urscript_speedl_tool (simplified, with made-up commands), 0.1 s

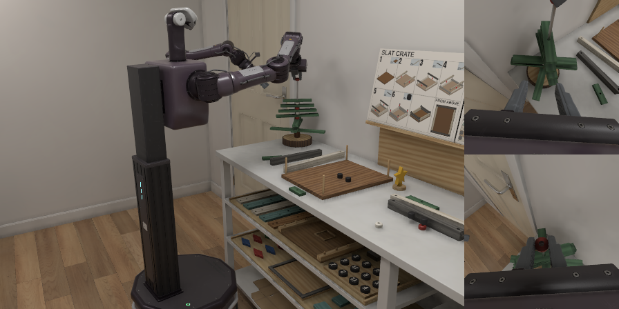R 325 310 2241, 21 71 67, 96 0 -29, 21. L 164 354 2305, 68 71 -19, -27 0 -96, 44. Base. Camera 668, -1 30 95, 100 4 0

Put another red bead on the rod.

right: speedl(in_tool([-0.052, 0.002, 0.057, 0.00, 0.00, 0.00]), a=5)
right: rq_move(255)
left: speedl(in_tool([0.000, 0.000, 0.000, 0.00, 0.00, 0.00]), a=5)
left: rq_move(152)
set_base([0.000, 0.000, 0.00])
